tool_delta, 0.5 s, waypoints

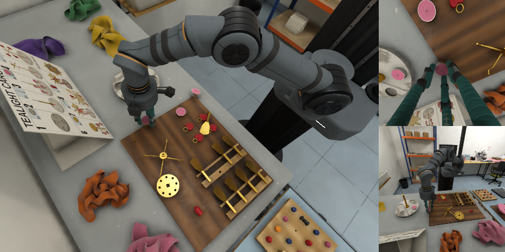R -106 656 356, -1 100 0, 77 1 -63, 36. Base. Camera 700, 7 89 45, 100 -8 0

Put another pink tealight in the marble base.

R631394470502501534491 B500500500
